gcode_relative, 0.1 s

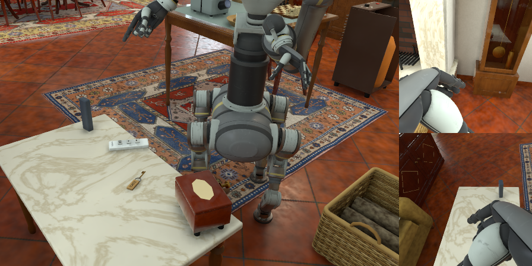R 529 -372 540, 71 -35 -61, -66 -63 -41, 60, tips 13 -11 103, 13 88 104, 6 36 63, -8 34 56, -18 32 52. L 478 76 422, 65 -25 -71, -36 -93 -1, 81, tips 13 10 103, 18 -89 104, 3 -89 105, -11 -90 102, -24 -88 86. Camera 1453 -148 819, -85 -3 -53, -6 100 5

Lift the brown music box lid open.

T1 G91 G1 X0.0 Y0.0 Z0.0 A0.0 B0.0 C0.0 S60.0
T1 M100 (ring) -0.5 0.6 -1.4
T2 G91 G1 X0.0 Y0.0 Z0.0 A0.0 B0.0 C0.0 S78.2
T2 M100 (index) -2.0 0.0 0.0
T2 M100 (middle) 0.0 18.0 -5.0
T2 M100 (ring) 0.0 19.0 1.0
T2 M100 (little) 1.0 8.0 4.0
